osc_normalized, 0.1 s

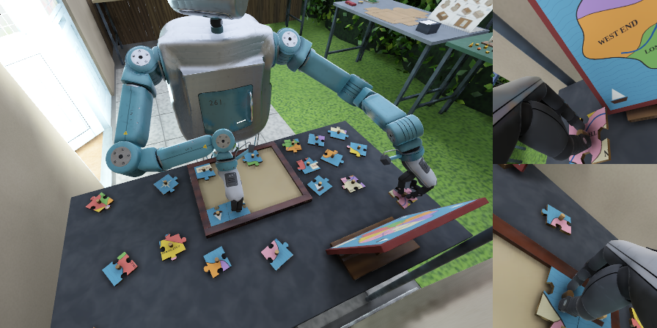R 468 -64 40, 1 0 -100, 99 -13 1, 4, tips 15 34 125, 16 63 126, 7 44 70. L 619 455 79, 0 1 -100, -84 -54 0, 1, tips 15 -33 124, 16 -56 126, 7 -43 69. Base. Camera 848 -146 677, -64 20 -75, 30 95 -1

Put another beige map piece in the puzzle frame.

[0.006, -0.022, 0.061, 0.000, 0.001, 0.056, 0.64, 0.000, -0.007, -0.003, 0.000, 0.000, 0.000, 0.000, 0.000, 0.000, -0.058, -0.135, -0.001, -0.001, 0.002, -0.215, 1.00, 0.000, 0.000, 0.000, 0.000, 0.000, 0.000, 0.000, 0.000, 0.000, 0.000, 0.000, 0.000]
